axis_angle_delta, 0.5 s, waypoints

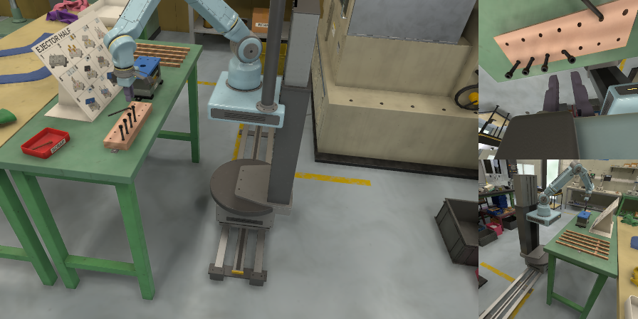R 421 406 958, 1 0 -100, 1 -100 0, 18. Base. Camera -104 1453 1597, 9 -77 -63, -99 -15 4

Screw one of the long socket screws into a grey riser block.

position: -0.3 -0.5 -1.6; rotation: -0.42 -0.02 -0.91 0.2
base: 0.0 0.0 0.0
